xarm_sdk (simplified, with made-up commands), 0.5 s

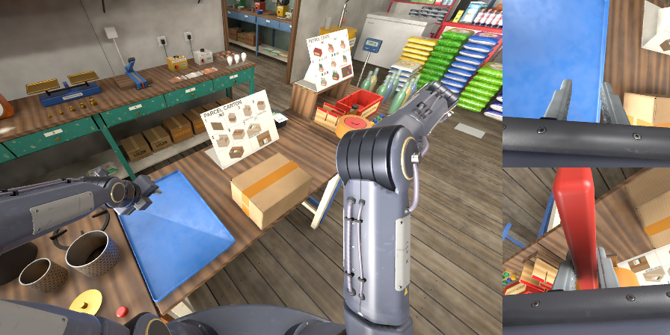R 585 -404 1164, 39 6 -92, -16 99 0, 22. L 451 320 1065, 57 -1 -82, 58 -70 41, 35. Base. Head 0 45. Camera 54 3 1594, 71 0 -71, 0 -100 0
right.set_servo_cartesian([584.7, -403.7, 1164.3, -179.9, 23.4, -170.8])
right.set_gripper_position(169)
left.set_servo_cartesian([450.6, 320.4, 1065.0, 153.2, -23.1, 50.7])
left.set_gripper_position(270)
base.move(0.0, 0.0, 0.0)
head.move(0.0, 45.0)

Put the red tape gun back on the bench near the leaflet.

right.set_servo_cartesian([584.5, -405.2, 1164.6, -180.2, 23.9, -171.0])
right.set_gripper_position(0)
left.set_servo_cartesian([451.1, 319.8, 1065.0, 153.3, -23.2, 50.6])
base.move(23.5, -73.3, 5.2)
